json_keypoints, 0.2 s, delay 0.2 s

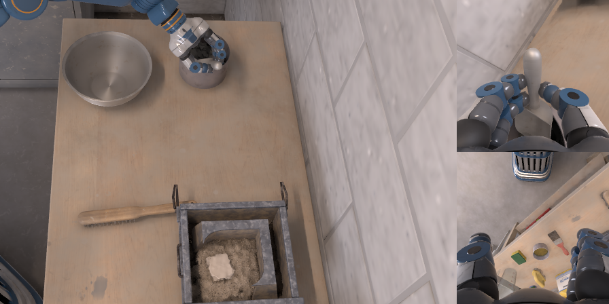R 447 25 1197, 0 0 -100, 0 100 0, 115, tips 0 -72 116, 15 70 117, -15 70 117. L 333 815 1017, 82 17 -55, -10 -90 -43, 11, tips 0 18 116, 16 -16 117, -15 -15 117. Camera 851 60 2134, -25 45 -86, 76 64 12
{"right": {"points": [447.1, 25.0, 1316.8, 447.0, -42.2, 1196.8, 447.0, 92.4, 1196.8], "thumb": [0.0, -71.6, 115.8], "index": [15.3, 70.4, 117.4], "middle": [-15.3, 70.4, 117.4]}, "left": {"points": [234.9, 794.1, 1083.1, 331.4, 800.4, 1010.3, 334.6, 828.6, 1023.8], "thumb": [0.0, 18.4, 116.1], "index": [15.7, -16.1, 116.9], "middle": [-15.3, -15.0, 116.8]}}

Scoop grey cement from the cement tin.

{"right": {"points": [446.8, 25.5, 1316.9, 446.8, -41.9, 1196.9, 446.8, 92.7, 1196.9]}, "left": {"points": [234.6, 794.6, 1082.8, 331.6, 806.1, 1012.3, 333.6, 824.1, 1021.0], "thumb": [0.0, 4.7, 108.6], "index": [14.8, -0.4, 106.3], "middle": [-15.5, -4.8, 110.7]}}
